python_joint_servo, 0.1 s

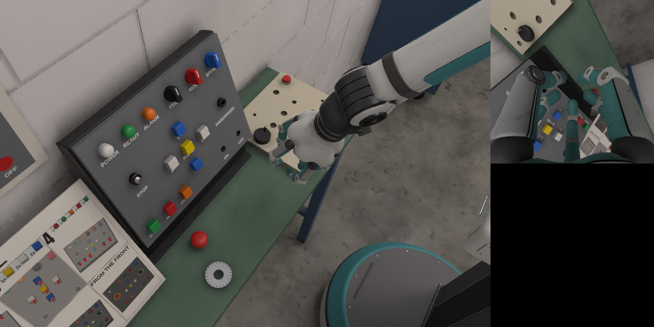R joints -32 15 124 -25 26 -36, 507 228 180, 35 0 -94, 1 100 0, 37, tips 0 -27 147, 25 -8 146, 15 21 146, -15 22 146, -25 -8 146. Torso joints 774. Base. Camera 341 665 831, 30 -47 -83, -82 -58 4
arm.servo_j([-0.565, 0.258, 2.161, -0.438, 0.458, -0.622])
arm.gripper.move(0.037)
arm.move_thumb(0.000, -0.027, 0.147)
arm.move_index(0.025, -0.008, 0.146)
arm.move_middle(0.015, 0.021, 0.146)
arm.move_ring(-0.015, 0.022, 0.146)
arm.move_little(-0.025, -0.008, 0.146)
torso.move(0.774)
base.move(0.000, 0.000, 0.000)

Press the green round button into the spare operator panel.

arm.servo_j([-0.430, 0.285, 2.118, -0.157, 0.568, -1.002])
arm.move_thumb(0.000, -0.027, 0.146)
arm.move_ring(-0.015, 0.021, 0.146)
arm.move_little(-0.025, -0.008, 0.147)
